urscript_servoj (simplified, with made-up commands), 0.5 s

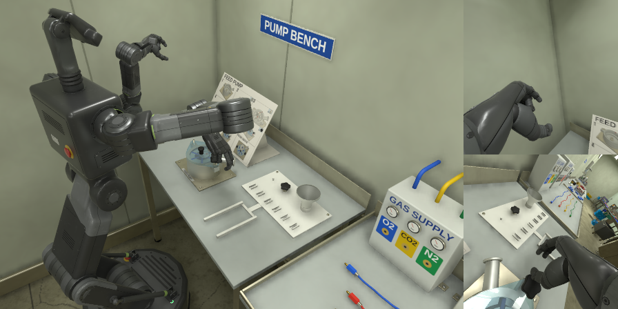R joints 103 45 -120 122 -100 103 -9, 355 -281 120, 1 2 -100, -8 -100 -2, 33, tips 22 33 123, 27 80 126, 6 82 125, -10 43 56, -21 42 51. L joints 54 3 -29 132 -34 -116 49, 469 158 429, 77 0 -64, -49 -64 -59, 34, tips 15 -13 124, 15 -81 126, 6 -43 74, -10 -41 66, -21 -39 60. Torso joints 388. Base. Camera -375 -1004 910, 60 55 -59, 68 -74 0
right: servoj([1.8026, 0.7791, -2.0994, 2.1254, -1.7437, 1.7942, -0.1641])
right: rq_move(167)
right: set_thumb([0.022, 0.033, 0.123])
right: set_index([0.027, 0.080, 0.126])
right: set_middle([0.006, 0.082, 0.125])
right: set_ring([-0.010, 0.043, 0.056])
right: set_little([-0.021, 0.042, 0.051])
left: servoj([0.9436, 0.0449, -0.5062, 2.3111, -0.5882, -2.0181, 0.8607])
left: rq_move(165)
left: set_thumb([0.015, -0.013, 0.124])
left: set_index([0.015, -0.081, 0.126])
left: set_middle([0.006, -0.043, 0.074])
left: set_ring([-0.010, -0.041, 0.066])
left: set_little([-0.021, -0.039, 0.060])
set_torso([0.388])
set_base([0.000, 0.000, 0.0000])

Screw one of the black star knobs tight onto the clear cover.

right: servoj([1.7616, 0.6635, -2.0605, 2.0531, -1.6155, 1.8009, 0.0074])
right: rq_move(153)
right: set_thumb([0.013, 0.027, 0.124])
right: set_ring([-0.011, 0.044, 0.056])
left: servoj([0.9330, 0.0482, -0.5056, 2.3067, -0.5858, -2.0070, 0.8678])
left: rq_move(166)
left: set_little([-0.021, -0.039, 0.059])
set_torso([0.390])
set_base([0.000, 0.000, -0.0005])
